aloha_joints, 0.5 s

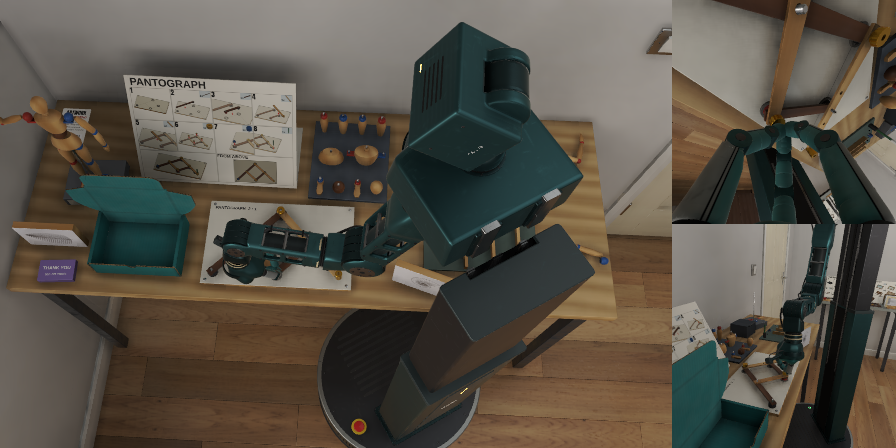R joints -53 12 83 5 -85 151, 294 244 868, -6 -49 -87, -11 -87 49, 0, tips 0 -5 151, 7 4 153, -7 4 153. Torso joints 812. Base. Camera -245 355 2328, 36 -19 -92, -48 -88 0
[-0.932, 0.202, 1.444, 0.090, -1.481, 2.627, 0.00, 0.000, -0.005, 0.151, 0.007, 0.004, 0.153, -0.007, 0.004, 0.153, 0.812, 0.000, 0.000, 0.000]

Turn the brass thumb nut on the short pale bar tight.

[-1.019, 0.052, 1.639, 0.181, -1.685, 1.597, 0.00, 0.000, -0.001, 0.149, -0.003, -0.002, 0.148, 0.002, -0.001, 0.148, 0.812, 0.000, 0.000, 0.000]
